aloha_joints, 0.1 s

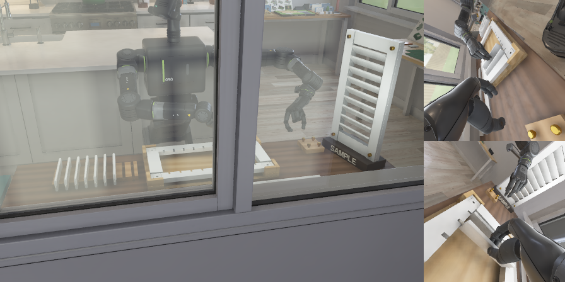R joints 75 8 -84 80 77 -41 -25, 488 170 852, 23 18 -96, -1 98 18, 5, tips 15 37 125, 23 58 125, 7 57 125, -10 43 56, -22 42 51. L joints 67 84 -67 88 125 -61 -100, 463 458 906, 41 5 -91, -12 99 0, 53, tips 15 -13 124, 24 -81 126, 6 -81 125, -10 -40 66, -22 -39 59. Torso joints 255. Base. Camera 1936 -357 1653, -86 25 -45, 27 96 1
[1.168, 1.472, -1.174, 1.531, 2.190, -1.059, -1.747, 0.55, 0.015, -0.013, 0.124, 0.024, -0.081, 0.126, 0.006, -0.081, 0.125, -0.010, -0.040, 0.066, -0.022, -0.039, 0.059, 1.317, 0.142, -1.462, 1.402, 1.344, -0.721, -0.441, 0.05, 0.015, 0.037, 0.125, 0.023, 0.058, 0.125, 0.007, 0.057, 0.125, -0.010, 0.043, 0.056, -0.022, 0.042, 0.051, 0.255, 0.000, 0.000, 0.000]

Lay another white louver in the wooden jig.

[1.168, 1.472, -1.174, 1.529, 2.190, -1.060, -1.748, 0.56, 0.015, -0.013, 0.124, 0.024, -0.080, 0.125, 0.006, -0.081, 0.126, -0.010, -0.039, 0.066, -0.021, -0.039, 0.059, 1.303, 0.136, -1.466, 1.384, 1.343, -0.710, -0.456, 0.00, 0.016, 0.055, 0.119, 0.022, 0.050, 0.122, 0.006, 0.046, 0.120, -0.010, 0.043, 0.056, -0.021, 0.041, 0.052, 0.255, 0.000, 0.000, 0.000]
